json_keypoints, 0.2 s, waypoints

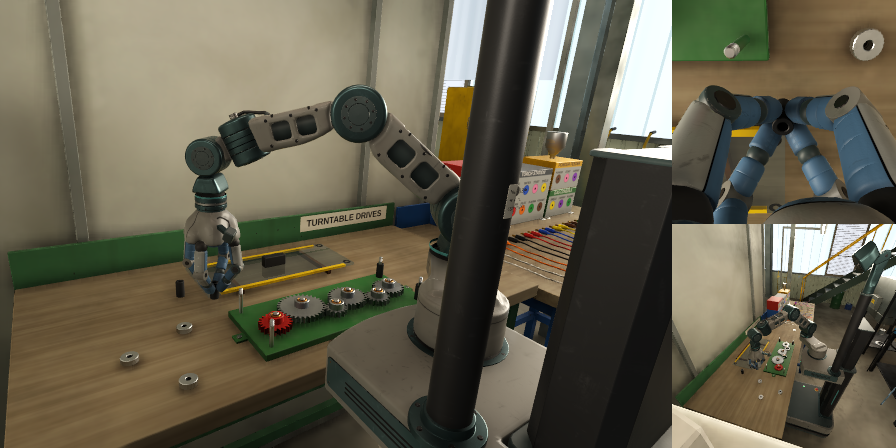R 475 252 63, 0 0 -100, 71 71 0, 12, tips 0 -16 157, 15 0 157, 0 15 157, -17 0 157. Base. Camera -290 505 443, 77 -56 -30, -57 -82 6
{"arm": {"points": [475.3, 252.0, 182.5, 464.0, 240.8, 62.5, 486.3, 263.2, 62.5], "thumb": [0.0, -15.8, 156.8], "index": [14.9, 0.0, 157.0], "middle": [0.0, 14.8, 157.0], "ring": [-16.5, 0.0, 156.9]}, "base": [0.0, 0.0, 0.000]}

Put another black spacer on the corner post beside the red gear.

{"arm": {"points": [410.2, 240.8, 242.5, 404.0, 233.7, 122.4, 418.2, 247.9, 122.5], "thumb": [0.0, -5.3, 151.9], "index": [-2.2, 0.0, 147.4], "middle": [0.0, -2.4, 147.5], "ring": [0.6, 0.0, 147.4]}, "base": [0.0, 0.0, -0.001]}
